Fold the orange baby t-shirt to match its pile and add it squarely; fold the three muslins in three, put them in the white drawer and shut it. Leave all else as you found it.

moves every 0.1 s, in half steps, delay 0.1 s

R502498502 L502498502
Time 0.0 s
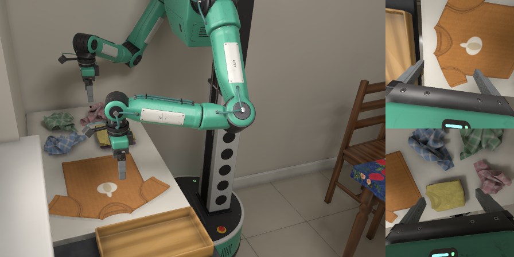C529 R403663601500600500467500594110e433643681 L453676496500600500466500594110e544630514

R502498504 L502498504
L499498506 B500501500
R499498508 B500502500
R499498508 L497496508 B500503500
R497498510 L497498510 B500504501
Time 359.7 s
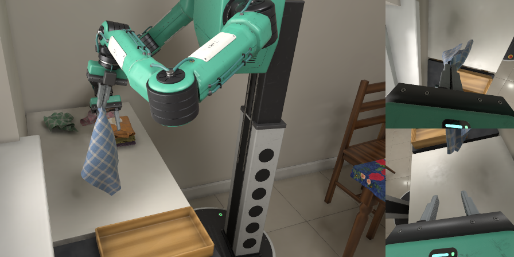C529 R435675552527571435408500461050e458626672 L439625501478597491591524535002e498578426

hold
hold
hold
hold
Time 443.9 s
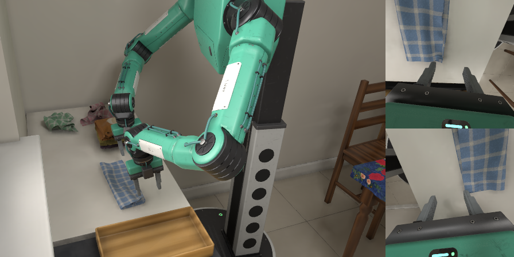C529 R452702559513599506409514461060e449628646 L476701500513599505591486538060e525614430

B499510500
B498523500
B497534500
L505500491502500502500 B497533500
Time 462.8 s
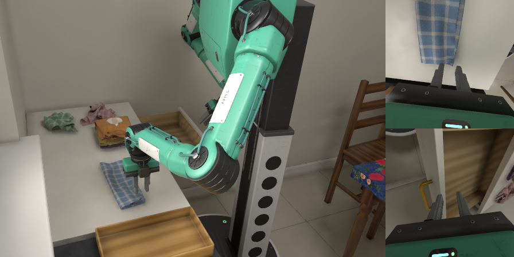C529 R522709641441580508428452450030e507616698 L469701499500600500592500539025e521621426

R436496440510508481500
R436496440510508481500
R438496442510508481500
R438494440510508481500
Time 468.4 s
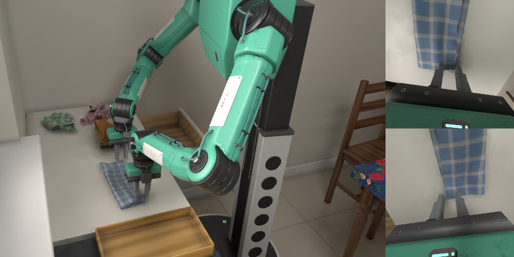C529 R443709556494600497411493454024e462632647 L469708500494600497591507540025e523624428

R502516500 L502514500
L502508500
R502502500
hold
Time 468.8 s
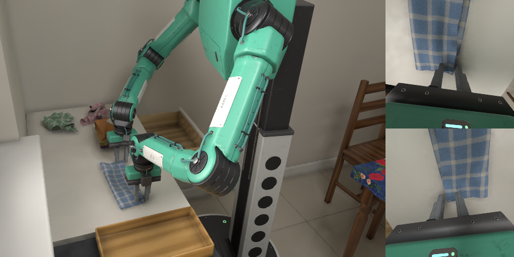C529 R443711556494600497411493454024e463633646 L469711500494600497591507540025e523625429

hold
hold
hold
L500498502
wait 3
L502500502
R502502502 L502502502
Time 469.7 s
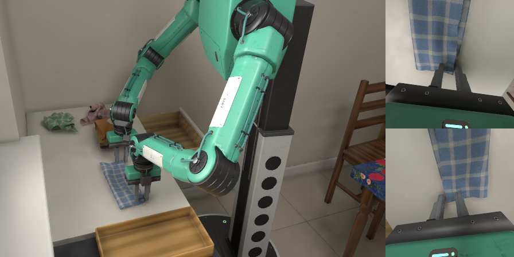C529 R443711556494600497411493454024e463633646 L469711500494600497591507540025e523625429

R502504502
R502504500 L502502500
R500502500 L502504500
R500502500 L502504500
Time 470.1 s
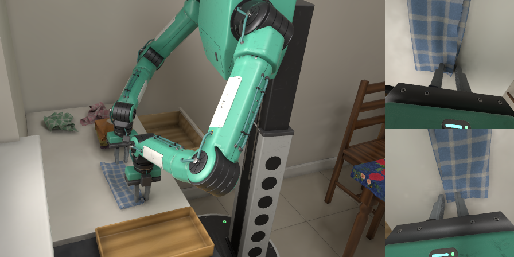C529 R443712556494600497411493454024e463633646 L469711500494600497591507540025e523626430

R502504500 L500504500
R502504500
R502504500500500500497 L502502502500500500497
L502504500
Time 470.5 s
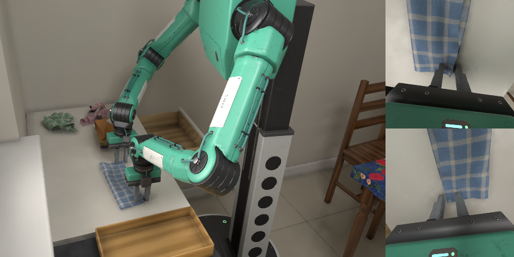C529 R442713556494600497411493454024e463633645 L469712500494600497591507540025e523626430

R502504500500500500493 L502504500500500500494
L502502500
R502504502
R502502502
R502502502500500500495 L504502502502500500493
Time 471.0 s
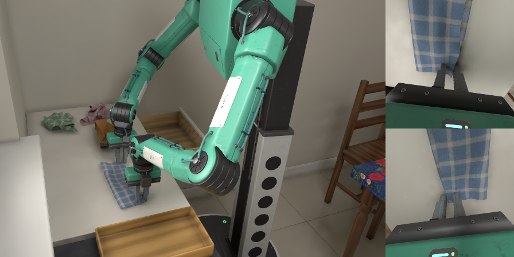C529 R442713556494600497411493454015e463634645 L468712500493600497591508540017e523626430

hold
L504504500500500498500
R500504500
R500504500500500500497 L504502500500500498497
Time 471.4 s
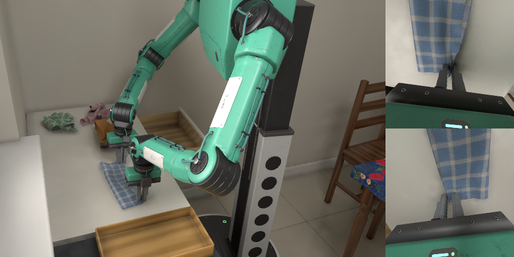C529 R443712556494600497411493454011e463634645 L469712500493600497591508540010e523626430

R502502502500500500504
R502504502500500500507 L502502500500500500503
R500504502500500500509 L500504500
R500502502500500500490 L502504500500500500495
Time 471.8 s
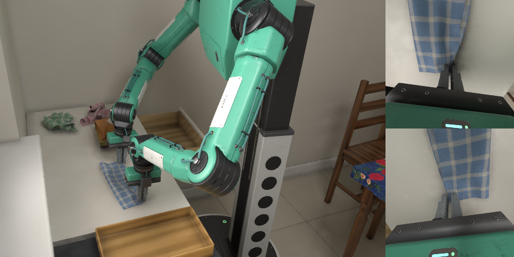C529 R443712556493600496411493454008e463634645 L469712500493600497591507540007e523626430

L502502500
hold
hold
hold
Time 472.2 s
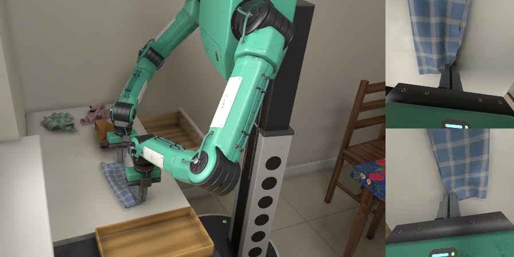C529 R443712556493600496411492454002e463633645 L469712500493600497591507540002e523626430

hold
R502504504
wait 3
R498496502 L498496498
R496490502502502498500 L494488497
R494486501 L492480497
R494484501502504500500 L494478497
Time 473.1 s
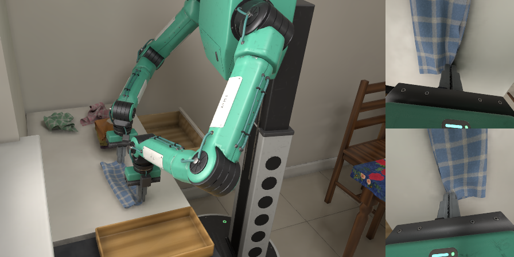C529 R442711556494600497411493455002e463633645 L468711500493600497591507540002e523625430

R494482499 L496478498
R496478500500502500500 L496478498
R498468500500502500500 L496468498
R498456502500502500500 L496456498
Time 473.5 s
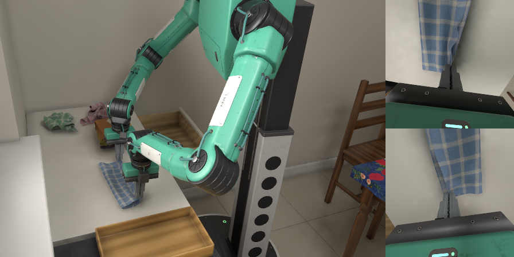C529 R441707556494600497410493456002e461632645 L467707499493600497591507540002e522624428

R498452502 L498450498
R500450502500502500500 L498450500
R500450500 L498450500
R500450500500502500500 L498448500
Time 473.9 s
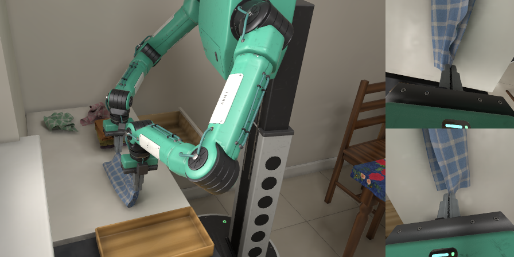C529 R440698556494600497410493458002e459630647 L466697498493600497591507540002e521621426

R500450500 L498450498
R500450502500502500500 L496450498
R498450502 L498450500
R498450502500502500500 L500450500
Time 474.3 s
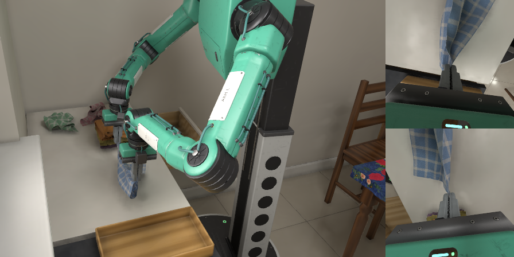C529 R440687555494600497409493459002e457627648 L465687498493600497591507540002e520617423

R500450502 L498450498
R500454502 L496452500
R502470500 L500472500
hold
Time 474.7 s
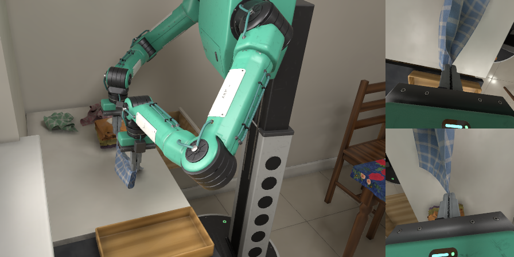C529 R439677556494600497409493460002e455624649 L464676498493600497591507540002e519614421

L502498500
R502500500500502500500
hold
hold
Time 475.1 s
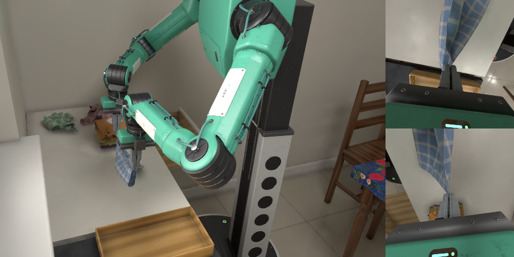C529 R439676555494600498409493460002e454624648 L464675497494600497591507540002e519614421

hold
hold
hold
hold
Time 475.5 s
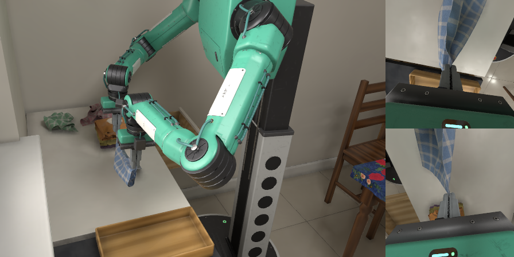C529 R439676555494600498408493460002e454624648 L464675497494600497591507540002e519614421

hold
hold
hold
hold
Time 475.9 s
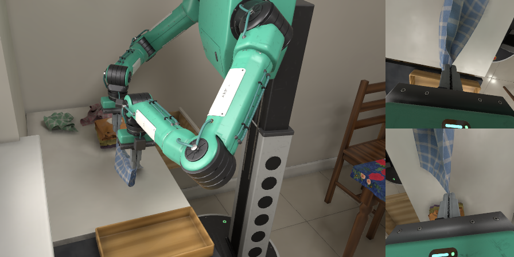C529 R439676555494600498408493460002e454624648 L464675497494600497591507540002e519614421

hold
hold
R494510499502500498500 L494510499502500498500
R488520497502500496500 L488522497503500494500
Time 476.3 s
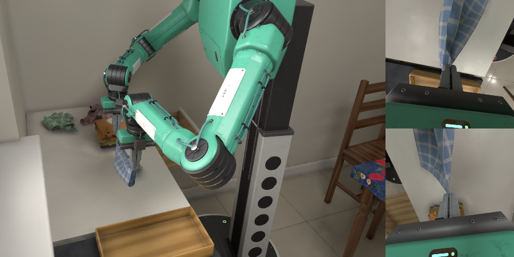C529 R439676555494600498408493460002e454624648 L464675498494600497591507540002e519614421

R487526494503500494500 L484528496503500494500
R489526495501500494500 L484528496503502494500e487500507
R488526497501500494500 L486526496503502494500
R488526497502500496500 L486524496502500496500
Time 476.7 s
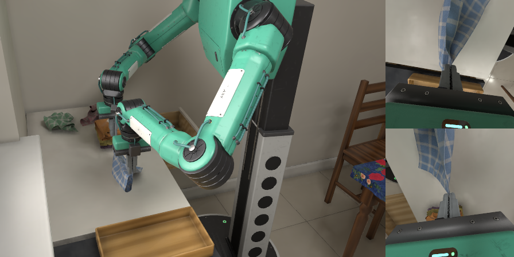C529 R436681554498600499408498460002e454625646 L461681497498600499592503540002e517614423

R488524497 L488524497
R489524495500500498500 L488524497500500498500
R488524497 L488524497
R488524497500500500500 L488522497
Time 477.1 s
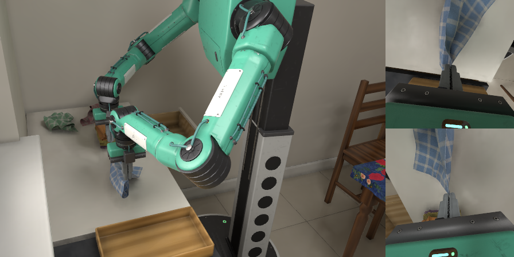C529 R433687553500600500408500460002e454626643 L458686496500600500592500540002e516615424

R488522497 L490520497
R490522497 L492520497500500502500
R502522500498500504500 L502520502499500506500
R515520506495500507500 L513520506497500508500
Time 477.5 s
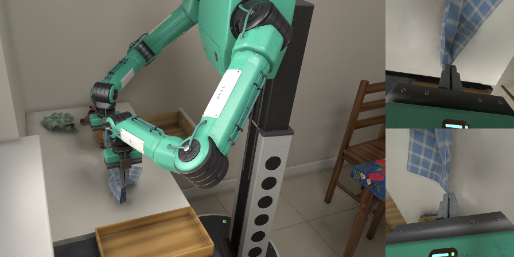C529 R431692552500600501408501460002e454627641 L455691495500600500592500540002e515617426

R521518510495500509500 L521520509495500507500
R523518511497500510500 L521520509495500509500
R521520509497500510500 L521520509497500510500
R521520507495500507500 L521520509497500508500
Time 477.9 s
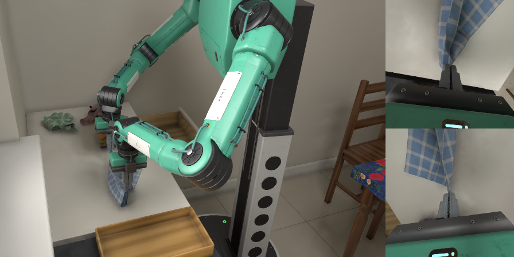C529 R434696554494600498409494460002e458629644 L458696496494600497592506539002e518619426

R521518509495500507500 L521520509497500508500
R521516509497500508500 L519518508497500508500
R513510506497500506500 L513512506497500506500
hold
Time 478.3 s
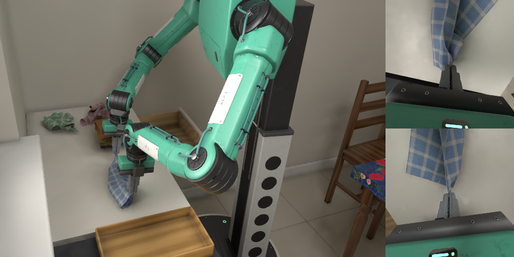C529 R438701555489599495409488460002e461631648 L463700497488599495591513539002e521622427

hold
hold
hold
hold
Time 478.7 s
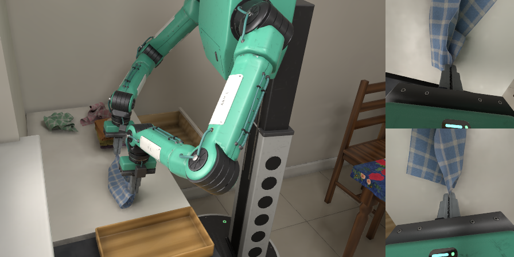C529 R438701555488599494409486460002e462631648 L463701498487599495591514539002e522622427

hold
R514502498500506502500 L509502495500502500500
R527504495500510502500 L515504490500506500500
R533504492500512504500 L518506488500508500500
R533502492500512504500 L518506488500508500500
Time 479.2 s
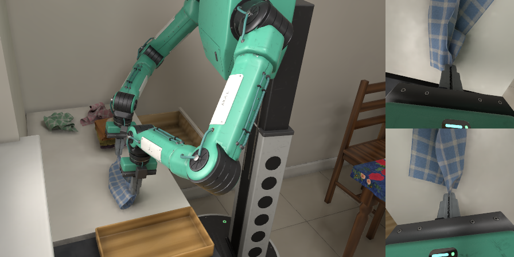C529 R441702555487599495408486463002e463633648 L464702497487599495592514538002e523622426

R533504494500512502500 L516508488500506500500
R531504494500514502500 L516508488500506500500
R529504491498514504500 L516508488500508500500
R531504492498512504500 L516508488498508500500
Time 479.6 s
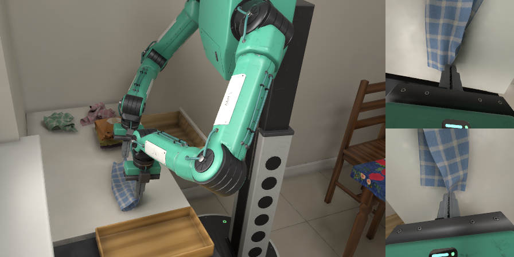C529 R447703553484599496405484472002e467636646 L467703494487599496593514533002e526620424

R529506493500512502500 L515508490500506502500
R529510495500512502500 L513508491500506502500
R527514495500512502500 L513508491500508500500
R527512493500512504500 L513510491500508500500
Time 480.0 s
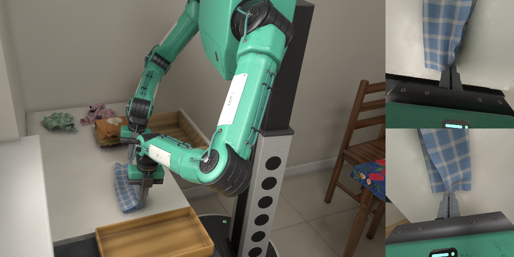C529 R453705551482598497404482480002e471639644 L470705491486599496595514528002e528619422

R527512493500512502500 L515510492500508500500
R527512493500512502500e513512489 L515510492500508500500
R527514493500512502500e513512489 L515510494500506500500
R525512493498510502500 L513508493500506500500
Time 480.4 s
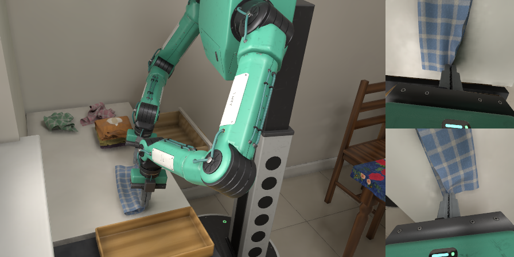C529 R459708550480598499403480489002e475642642 L473708489486599497596514522002e530618420

R517506496498506502500 L509504495
R506502501500504502500
hold
hold
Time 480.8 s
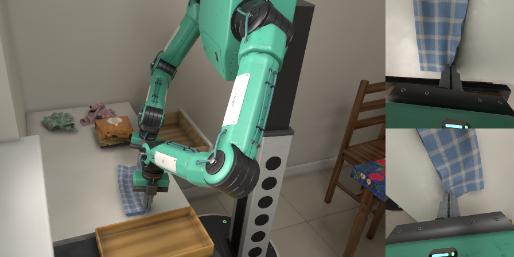C529 R462710548479598499402479494002e477644641 L475709488486599498597514520002e531618420

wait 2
R502498502500498500500
R500498504500492496500
R499498508501484492500
R499498510499482490500
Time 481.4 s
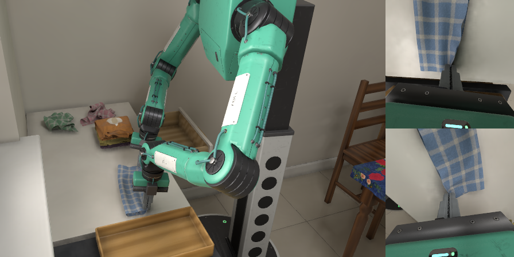C529 R462710549480598499402480492002e477644641 L474709488486599498597514520002e531618420

R499500508499482490511
R498498504501486490500
R494498501501490492522
R492498499503492492500
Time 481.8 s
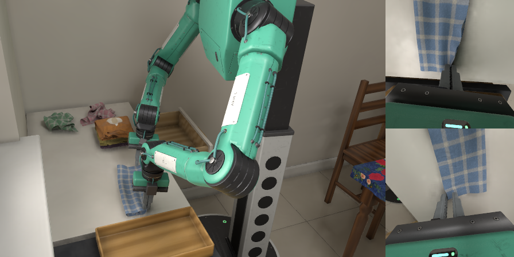C529 R461710550488599497403487480013e473642643 L474709488486599497597514520002e531618420

R492498499503492492513
R494498499501492490500
R494498499501492492500
R496504500
